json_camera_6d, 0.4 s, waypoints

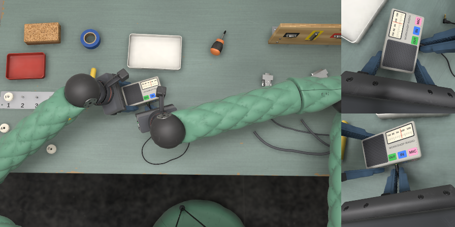R -63 -12 1011, -27 -26 93, 94 -26 20, 6. L -125 -53 1020, 48 2 88, 29 94 -19, 70. Camera 1014, 0 -19 -98
{"right": {"position": [-0.063, -0.012, 1.011], "rotation": [-0.190, -0.928, -0.320, 0.945, -0.262, 0.198], "gripper": 0.006}, "left": {"position": [-0.125, -0.053, 1.020], "rotation": [0.829, -0.348, -0.438, 0.295, 0.937, -0.185], "gripper": 0.070}}

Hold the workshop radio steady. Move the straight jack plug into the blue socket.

{"right": {"position": [-0.061, -0.006, 1.009], "rotation": [-0.190, -0.927, -0.323, 0.944, -0.262, 0.199], "gripper": 0.000}, "left": {"position": [-0.126, -0.054, 1.020], "rotation": [0.826, -0.352, -0.440, 0.304, 0.936, -0.178], "gripper": 0.060}}
